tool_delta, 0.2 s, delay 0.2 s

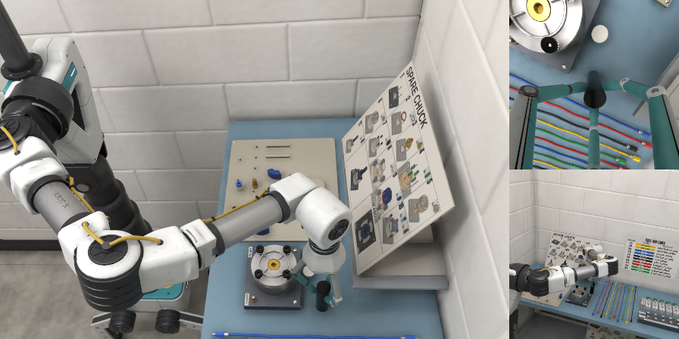R 61 998 478, 0 100 0, 99 0 -11, 26, tips 0 -18 199, 17 10 199, -18 10 199. Base. Camera 1073, -7 76 64, 100 9 0

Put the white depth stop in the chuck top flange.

R500500501500500500509t500495500i504502500m496503500 B500500500
